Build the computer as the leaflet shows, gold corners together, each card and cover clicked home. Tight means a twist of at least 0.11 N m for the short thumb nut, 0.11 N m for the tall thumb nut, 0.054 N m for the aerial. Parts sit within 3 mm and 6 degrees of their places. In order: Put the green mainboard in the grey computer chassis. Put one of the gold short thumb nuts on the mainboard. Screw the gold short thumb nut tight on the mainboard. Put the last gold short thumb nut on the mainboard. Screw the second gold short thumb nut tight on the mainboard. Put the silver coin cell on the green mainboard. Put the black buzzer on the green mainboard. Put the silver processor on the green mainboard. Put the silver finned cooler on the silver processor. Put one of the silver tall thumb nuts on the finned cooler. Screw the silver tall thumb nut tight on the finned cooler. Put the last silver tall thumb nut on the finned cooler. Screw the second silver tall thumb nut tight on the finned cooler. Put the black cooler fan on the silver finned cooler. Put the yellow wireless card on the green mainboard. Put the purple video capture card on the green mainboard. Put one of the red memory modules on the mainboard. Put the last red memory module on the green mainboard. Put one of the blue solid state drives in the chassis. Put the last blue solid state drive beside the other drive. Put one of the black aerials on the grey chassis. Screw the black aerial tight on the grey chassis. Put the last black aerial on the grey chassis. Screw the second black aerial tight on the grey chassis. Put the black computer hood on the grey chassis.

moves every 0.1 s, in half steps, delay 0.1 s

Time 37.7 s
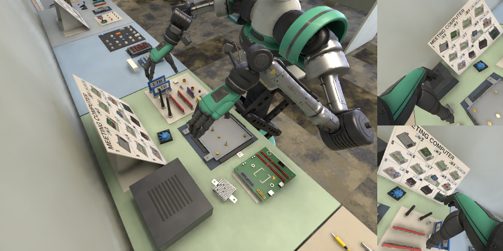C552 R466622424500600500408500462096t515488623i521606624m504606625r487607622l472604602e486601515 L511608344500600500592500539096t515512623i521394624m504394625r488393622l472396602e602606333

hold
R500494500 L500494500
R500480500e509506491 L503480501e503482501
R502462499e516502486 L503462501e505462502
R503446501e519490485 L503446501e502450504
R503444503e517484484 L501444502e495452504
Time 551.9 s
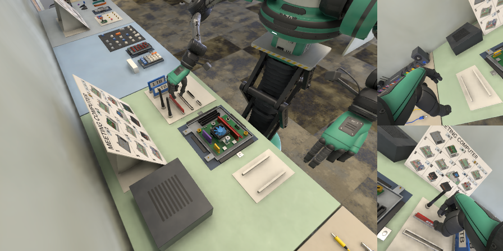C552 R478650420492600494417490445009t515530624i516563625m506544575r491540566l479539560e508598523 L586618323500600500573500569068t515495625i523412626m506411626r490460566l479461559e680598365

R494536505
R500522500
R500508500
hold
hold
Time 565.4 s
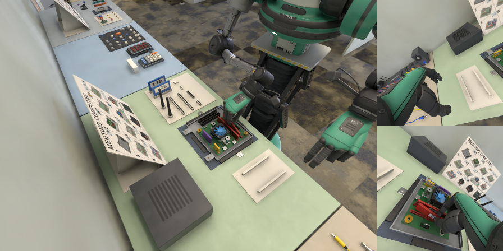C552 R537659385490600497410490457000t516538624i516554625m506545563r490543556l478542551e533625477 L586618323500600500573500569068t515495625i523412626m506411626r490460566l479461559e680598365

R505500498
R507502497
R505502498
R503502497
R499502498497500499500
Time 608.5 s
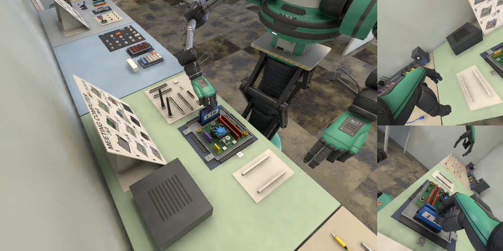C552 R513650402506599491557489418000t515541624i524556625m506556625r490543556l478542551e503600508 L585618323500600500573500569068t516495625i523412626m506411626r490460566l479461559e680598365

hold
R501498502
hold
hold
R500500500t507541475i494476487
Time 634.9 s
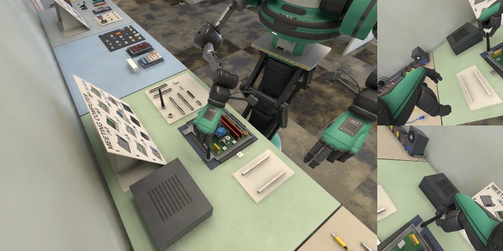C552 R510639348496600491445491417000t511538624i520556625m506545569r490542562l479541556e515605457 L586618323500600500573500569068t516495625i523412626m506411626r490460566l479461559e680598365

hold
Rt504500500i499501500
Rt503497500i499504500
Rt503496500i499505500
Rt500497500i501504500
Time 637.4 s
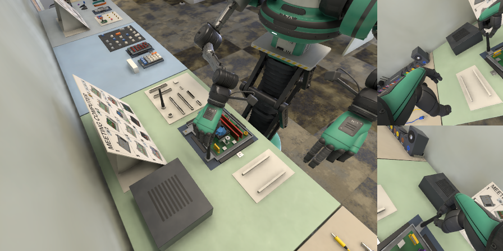C552 R510639348496600491445491417002t517535625i516560625m506545569r490542562l479541556e515605457 L585618323500600500573500569068t516495625i523412626m506411626r490460566l479461559e680598365

R500500500t491501500i509499500
Rt488504500i510496500
Rt491506500i507494500
Rt498507499i501493499
Rt506510498i497491498
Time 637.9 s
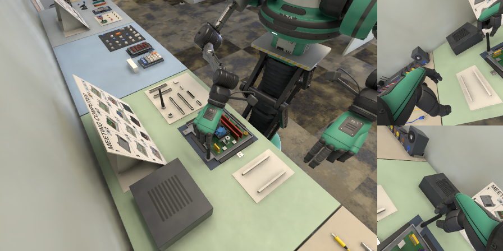C552 R511639348496600491445491417001t506536625i526559625m506545569r490542562l479541556e515605457 L586618323500600500573500569068t516495625i523412626m506411626r490460566l479461559e680598365

Rt509511498i495489497
Rt509506499i496493498
Rt509506499
Rt510506498
Rt510507497i497493496
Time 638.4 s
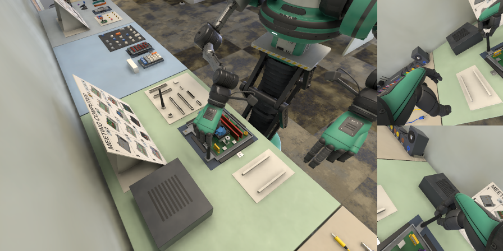C552 R511639348496600491445491417000t508540624i523554625m506545569r490542562l479541556e515605457 L586618323500600500573500569068t516495625i523412626m506411626r490460566l479461559e680598365

Rt510508497
Rt509509496i496492496
Rt509510496
Rt509511496i498490496
hold
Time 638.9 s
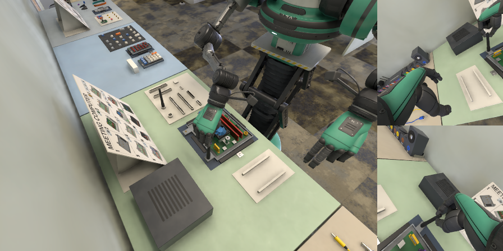C552 R510639348496600491445491417000t512538624i518557625m506545569r490542562l479541556e515605457 L585618323500600500573500569068t515495625i523412626m506411626r490460566l479461559e680598365

Rt505500500i498501500
Rt504497500i498504500
Rt503496500i499505500
Rt499497500i502504500
Rt493499500i507501500
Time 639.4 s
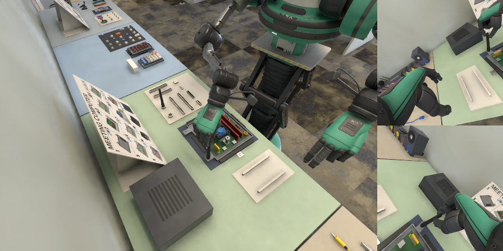C552 R511639348497600491445491417003t518534624i516560625m506545569r490542562l479541556e515605457 L585618323500600500573500569068t515495625i523412626m506411626r490460566l479461559e680598365

Rt489503500i510497500
Rt489506500i509495500
Rt495507500i504494500
Rt503509499i498492499
Rt508511498i495489497
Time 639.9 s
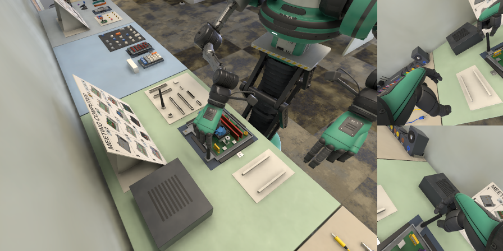C552 R511639348496600491445491417000t505538625i527558625m506545569r490542562l479541556e515605457 L586618323500600500573500569068t515495625i523412626m506411626r490460566l479461559e680598365

Rt510507499i495492498
hold
Rt509506498i497494497
Rt509507497
Rt510508497i497493496
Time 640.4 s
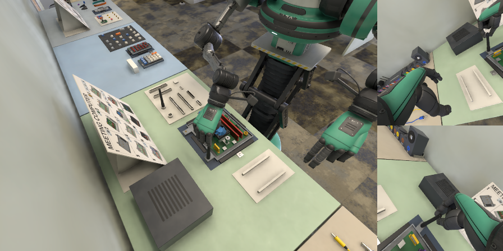C552 R511639348496600491445491417000t509540625i523555625m506545569r490542562l479541556e515605457 L586618323500600500573500569068t516495625i523412626m506411626r490460566l479461559e680598365

Ri497492496
Rt510510496i497491496
Ri497490496
hold
Rt504500500i498501500
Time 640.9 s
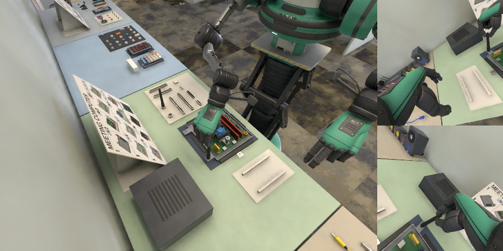C552 R510639348496600491445491417000t513538624i518557625m506545569r490542562l479541556e515605457 L586618323500600500573500569068t516495625i523412626m506411626r490460566l479461559e680598365

Rt503498500i499503500
Rt503496500i499505500
Rt501497500i500504500
Rt495498500i505502500
Rt490502500i509499500
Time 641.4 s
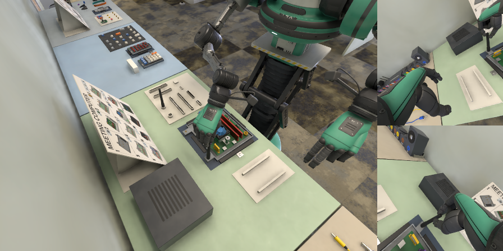C552 R511639348496600491445491417005t517534624i515562625m506545569r490542562l479541556e515605457 L586618323500600500573500569068t515495625i523412626m506411626r490460566l479461559e680598365

Rt489505500i511495500
Rt493506500i507494500
Rt500508499i501493499
Rt507510498i496490497
Rt509511498i494489497
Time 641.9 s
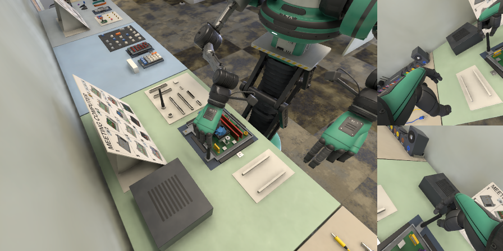C552 R511639348496600491445491417000t506539624i527556625m506545569r490542562l479541556e515605457 L586618323500600500573500569068t516495625i523412626m506411626r490460566l479461559e680598365

Rt509506499i496493498
Ri497494498
Rt509507498i497494497
Rt510508497i497493497
Ri496492497
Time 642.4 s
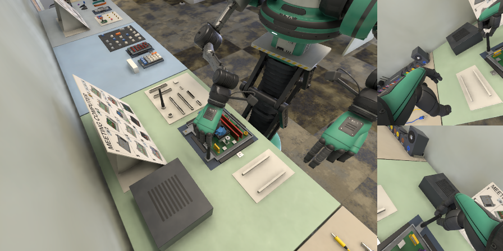C552 R511639348496600491445491417000t509540624i523555625m506545569r490542562l479541556e515605457 L586618323500600500573500569068t516495625i523412626m506411626r490460566l479461559e680598365

Rt510510496i497491496
Ri497491496
Rt509512496
hold
Rt504499500i499502500
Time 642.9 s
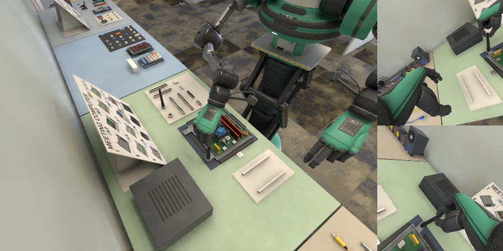C552 R510639348496600491445491417000t514537624i517557625m506545569r490542562l479541556e515605457 L586618323500600500573500569068t515495625i523412626m506411626r490460566l479461559e680598365

Rt503496500i499505500
hold
Rt497497500i502503500
R500500500t491500500i507500500
Rt488504500i510497500
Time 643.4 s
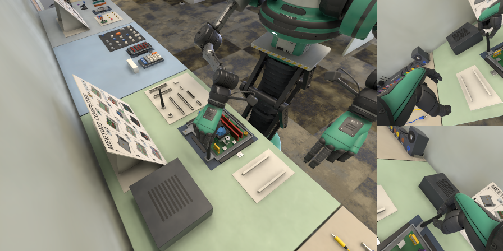C552 R511639348496600491445491417005t517533625i516562625m506545569r490542562l479541556e515605457 L586618323500600500573500569068t515495625i523412626m506411626r490460566l479461559e680598365

Rt490506500i509495500
Rt497507499i503494499
Rt505509498i498491498
Rt509511498i495489497
Rt510506499i496493498
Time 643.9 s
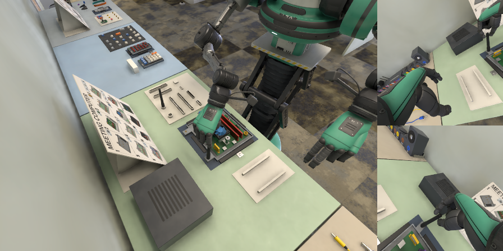C552 R511639348496600491445491417000t507541624i526555624m506545569r490542562l479541556e515605457 L586618323500600500573500569068t515495625i523412626m506411626r490460566l479461559e680598365

hold
Rt509506498i497494497
Rt510507498i497493497
Rt510508497i497492497
Ri497492497
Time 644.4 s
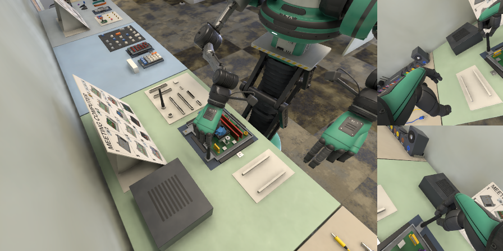C552 R510639348496600491445491417000t509540624i522555625m506545569r490542562l479541556e515605457 L586618323500600500573500569068t515495625i523412626m506411626r490460566l479461559e680598365

Rt510510496i497491496
Ri497490496
hold
Rt505500500i498501500
Rt504497500i499504500
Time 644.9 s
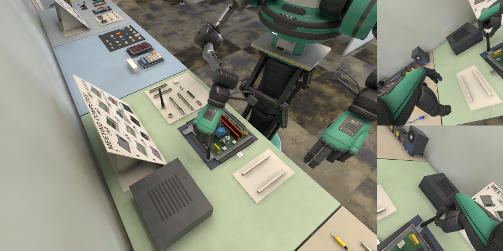C552 R510639348496600491445491417000t514537624i517557625m506545569r490542562l479541556e515605457 L585618323500600500573500569068t516495625i523412626m506411626r490460566l479461559e680598365

Rt504496500i499505500
Rt500497500i501504500
Rt493499500i505502500
Rt489503500i510498500
Rt489505500i510495500
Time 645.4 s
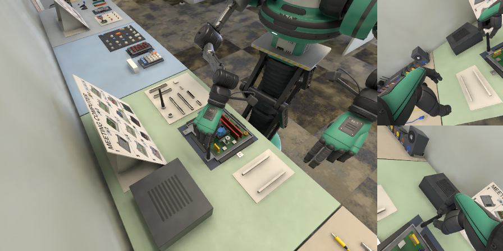C552 R511639348496600491445491417006t515533625i518562625m506545569r490542562l479541556e515605457 L586618323500600500573500569068t515495625i523412626m506411626r490460566l479461559e680598365

Rt494506499i505494499
Rt501508499i499492499
Rt507510498i495490497
Rt509510498i495489497
Rt510506499i497494498
